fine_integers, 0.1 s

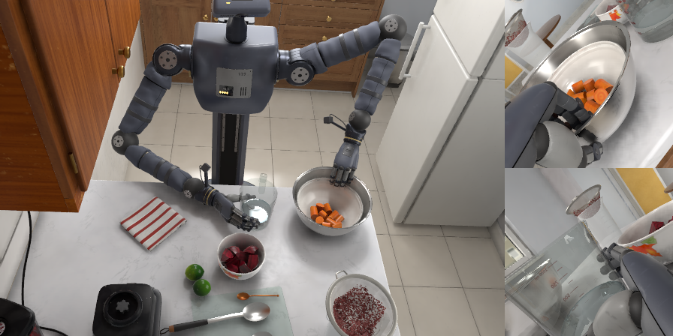R 497 84 61, -8 99 -13, 97 11 23, 96, tips 14 -8 124, 21 122 112, 3 113 121, -13 112 118, -28 111 98. L 382 361 85, 17 -7 -98, -91 37 -18, 11, tips 15 -34 124, 21 -60 125, 4 -60 125, -13 -60 121, -28 -56 109. Camera 1410 -29 1235, -68 7 -73, 2 100 8
49699,8361,6148,-11016,-15243,-12476,9600,1430,-764,12351,2050,12200,11226,336,11312,12113,-1262,11151,11808,-2816,11078,9768,38211,36110,8454,-16937,25177,-2321,1112,1462,-3376,12411,2089,-5950,12545,358,-6026,12489,-1276,-6000,12135,-2753,-5630,10935

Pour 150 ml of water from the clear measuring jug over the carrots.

49666,8462,6531,-11009,-15277,-12490,9518,1512,1736,12662,2083,11087,11750,374,10123,12312,-1265,11125,11817,-2808,11084,9762,38172,36116,8471,-16973,25211,-2280,0,1556,-4374,12113,2105,-5274,12300,380,-5870,12433,-1263,-5864,12083,-2742,-5574,10924
